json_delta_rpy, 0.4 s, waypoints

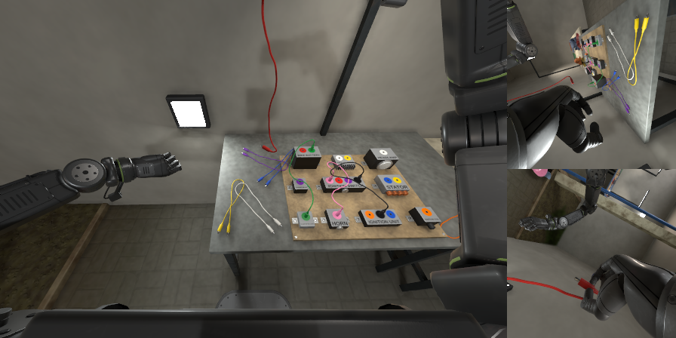R 484 -13 623, 76 58 -29, -61 79 0, 0, tips 16 29 90, 16 47 91, 5 37 53, -9 36 47, -18 35 42. L 490 262 220, 86 -13 -50, 15 99 0, 7, tips 14 -26 91, 15 -53 92, 5 -37 62, -8 -34 56, -18 -33 50. Base. Head 0 50. Camera 129 5 622, 64 0 -77, 0 -100 0

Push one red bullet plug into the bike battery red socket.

{"right": {"position": {"x": 1.1, "y": -1.9, "z": -0.4}, "rotation": {"roll": 0.2, "pitch": 0.0, "yaw": 0.0}, "thumb": {"thumb_x": 2.1, "thumb_y": 15.1, "thumb_z": -8.9}, "index": {"index_x": 2.3, "index_y": -14.9, "index_z": -10.0}, "middle": {"middle_x": 0.0, "middle_y": 0.0, "middle_z": -0.1}, "ring": {"ring_x": -0.1, "ring_y": 0.2, "ring_z": -0.3}, "little": {"little_x": 0.3, "little_y": 0.0, "little_z": 0.0}}, "left": {"position": {"x": -0.1, "y": -0.2, "z": -0.1}, "grip": 0.09, "thumb": {"thumb_x": 0.0, "thumb_y": 0.5, "thumb_z": 0.0}, "index": {"index_x": -0.4, "index_y": -0.2, "index_z": 0.4}, "middle": {"middle_x": 0.0, "middle_y": 0.0, "middle_z": 0.1}, "ring": {"ring_x": 0.0, "ring_y": 0.0, "ring_z": 0.1}, "little": {"little_x": 0.2, "little_y": 0.0, "little_z": 0.1}}, "base": {"forward": -16.6, "left": 37.4, "turn_left": -0.2}, "head": {"pan": -0.2, "tilt": 0.0}}
